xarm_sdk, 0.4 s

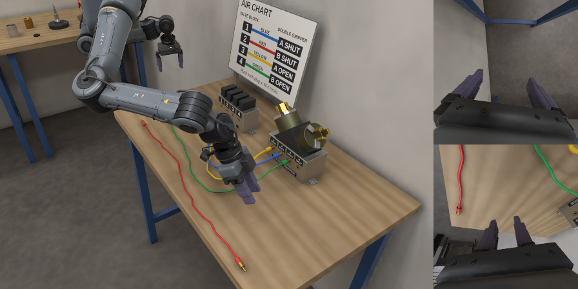R 204 -788 104, 34 -33 -88, 70 71 1, 36. L 258 190 42, 0 0 -100, -100 -1 0, 94. Base. Camera -115 -1340 747, 30 74 -61, 93 -38 -1
right.set_servo_cartesian([203.8, -787.9, 103.9, 179.4, 28.1, 135.2])
right.set_gripper_position(322)
left.set_servo_cartesian([258.1, 190.3, 41.7, -179.9, -0.1, -89.2])
left.set_gripper_position(850)
base.move(0.0, 0.0, 0.0)

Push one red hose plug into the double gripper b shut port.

right.set_servo_cartesian([157.9, -829.1, 98.5, 179.8, 27.3, 117.7])
left.set_servo_cartesian([258.1, 190.4, 41.7, -179.9, -0.1, -89.2])
